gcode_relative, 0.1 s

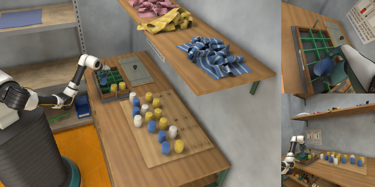R 612 -193 128, 0 0 -100, 98 18 0, 44, tips 15 14 124, 24 74 125, 6 73 125, -10 43 56, -22 42 51. Base. Camera -306 -1186 1116, 62 44 -65, 59 -81 0

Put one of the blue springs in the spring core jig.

G91 G1 X0.0 Y0.5 Z-2.0 A-0.2 B-0.1 C0.0 S29.6
